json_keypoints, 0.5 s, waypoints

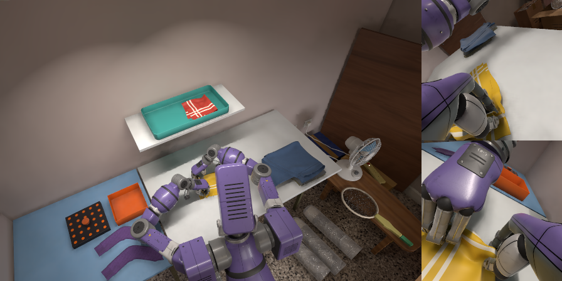R 612 14 18, -6 0 -100, 5 100 0, 0, tips 16 40 123, 20 56 125, 4 54 125, -12 50 122. L 508 25 17, 1 -6 -100, -8 99 -7, 0, tips 15 -43 122, 20 -58 125, 4 -57 124, -12 -54 122. Base. Camera -250 219 1329, 64 -21 -74, -35 -94 -3
{"right": {"points": [618.9, 13.7, 137.9, 611.1, 3.9, 18.2, 612.2, 24.2, 18.2], "thumb": [16.3, 39.6, 122.9], "index": [20.3, 56.3, 125.3], "middle": [3.8, 53.6, 124.7], "ring": [-12.0, 50.0, 121.7]}, "left": {"points": [507.3, 32.6, 136.5, 507.6, 34.8, 16.1, 509.2, 14.9, 17.4], "thumb": [15.5, -42.7, 121.8], "index": [20.1, -57.8, 124.5], "middle": [3.6, -56.7, 123.9], "ring": [-12.2, -54.2, 121.7]}, "base": [0.0, 0.0, 0.000]}

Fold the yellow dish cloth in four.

{"right": {"points": [619.0, 11.3, 149.7, 611.2, 1.7, 29.9, 612.2, 21.6, 29.9], "thumb": [18.8, 65.4, 110.0], "index": [19.2, 36.9, 117.2], "middle": [4.7, 44.7, 120.7], "ring": [-12.0, 49.2, 121.7]}, "left": {"points": [506.8, 31.1, 149.7, 507.1, 33.3, 29.3, 508.7, 13.4, 30.6], "thumb": [18.6, -65.5, 111.0], "index": [20.1, -40.8, 117.5], "middle": [4.6, -49.7, 120.9], "ring": [-12.2, -52.0, 121.7]}, "base": [-0.2, 0.1, 0.000]}
